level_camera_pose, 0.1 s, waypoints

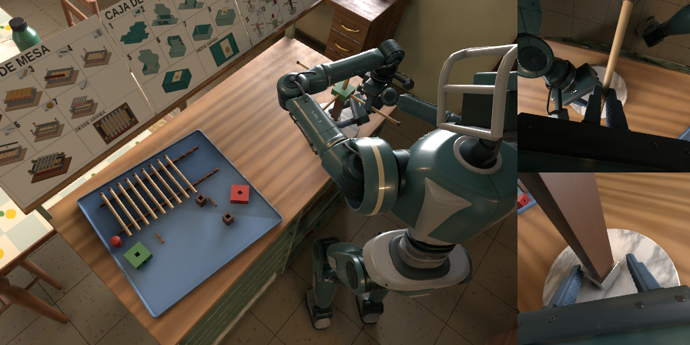R 327 1057 920, -85 52 -6, -7 0 100, 67. L 404 902 851, 1 100 0, -66 0 -75, 9. Base. Camera 1916, 4 84 54, 100 -4 0
R582764480415552494493500600067 L601726463501600500434500425009 B500500500

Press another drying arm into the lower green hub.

R583771480418557494492499600067 L599726465500600500434500425000
